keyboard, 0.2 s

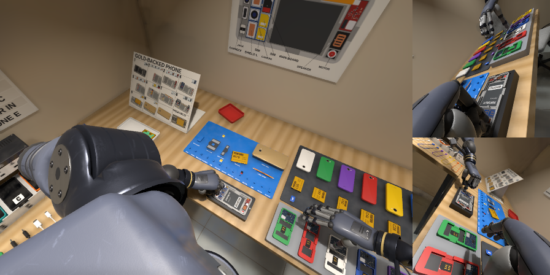R 361 626 129, -19 97 18, -70 -26 67, 96, tips 15 -12 123, 21 106 124, 4 106 125, -13 107 122, -28 104 102. L 41 682 275, 34 94 4, -94 34 -9, 0, tips 21 -45 81, 17 -48 125, 6 -44 75, -10 -40 66, -22 -39 59. Base. Head 51 51. Camera 716, 0 78 63, 100 0 0

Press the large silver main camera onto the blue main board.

L> r4 w1
